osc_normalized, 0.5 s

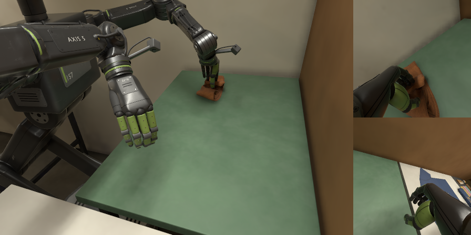R 399 -248 951, 3 -3 -100, 62 -78 4, 36, tips 15 21 124, 21 72 125, 4 72 125, -13 73 121, -28 75 109. L 529 250 852, 1 4 -100, -8 -100 -4, 40, tips 15 -20 124, 21 -74 125, 4 -74 125, -12 -75 122, -28 -77 110. Base. Camera 569 -652 1271, -19 82 -55, 98 18 -7

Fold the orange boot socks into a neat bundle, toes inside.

[0.000, -0.002, -0.001, 0.000, 0.000, 0.000, 0.25, 0.000, 0.000, 0.000, 0.000, 0.000, 0.000, 0.000, 0.000, 0.000, 0.000, 0.000, 0.000, 0.000, 0.000, 0.000, -0.010, -0.130, 0.003, 0.000, 0.000, 0.000, 0.17, 0.000, 0.000, 0.000, 0.000, 0.000, 0.000, 0.000, 0.000, 0.000, 0.000, 0.000, 0.000, 0.000, 0.000, 0.000, 0.000, 0.000, 0.000]
